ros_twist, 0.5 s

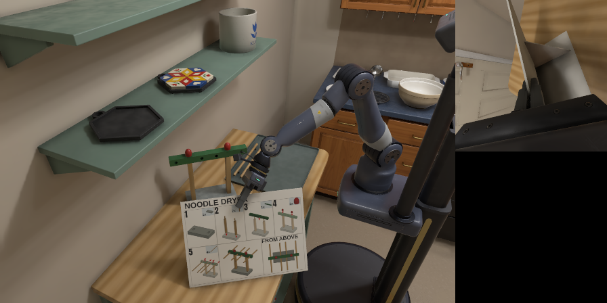R 464 467 1088, 24 66 -71, 49 -72 -50, 3. Base. Camera 142 1182 1865, 37 -73 -58, -90 -44 -2

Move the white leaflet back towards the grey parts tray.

twist: {linear: {x: 0.000, y: 0.000, z: 0.019}, angular: {x: 0.00, y: 0.00, z: 0.00}}
gripper: {position: 0.000}
cmd_vel: {linear: {x: 0.000, y: 0.000}, angular: {z: 0.000}}
